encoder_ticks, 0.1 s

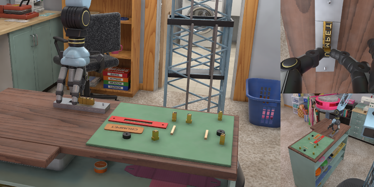R joints 58 77 15 87 -39 18 -7, 545 -486 863, 7 0 -100, 98 -16 7, 9, tips 0 -17 175, 30 95 177, 0 15 178, -30 94 177. Torso joints 841. Camera 1850 -148 1359, -93 -7 -35, -9 100 3
2704,2922,2221,3040,1601,2254,1964,9,0,-17,175,30,95,177,0,15,178,-30,94,177,841

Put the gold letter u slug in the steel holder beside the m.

2702,2927,2219,3037,1601,2250,1965,0,0,-8,171,30,95,177,0,0,172,-30,94,177,841
